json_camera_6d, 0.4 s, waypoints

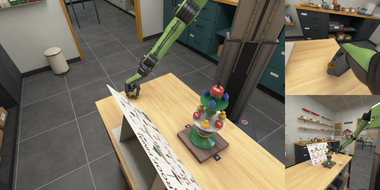R -58 8 917, 1 95 32, -99 -4 16, 13, tips 16 26 125, 15 65 125, 7 44 68, -10 41 60. Camera 1403, -8 -74 -67
{"arm": {"position": [-0.058, 0.008, 0.917], "rotation": [-0.165, 0.316, -0.935, -0.986, -0.039, 0.161], "gripper": 0.013, "thumb": [0.016, 0.026, 0.125], "index": [0.015, 0.065, 0.125], "middle": [0.007, 0.044, 0.068], "ring": [-0.010, 0.041, 0.060]}}

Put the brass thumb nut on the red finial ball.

{"arm": {"position": [-0.059, -0.010, 0.900], "rotation": [-0.165, 0.316, -0.935, -0.986, -0.039, 0.161], "gripper": 0.000, "thumb": [0.016, 0.045, 0.120], "index": [0.018, 0.047, 0.120], "middle": [0.007, 0.044, 0.064], "ring": [-0.010, 0.042, 0.056]}}
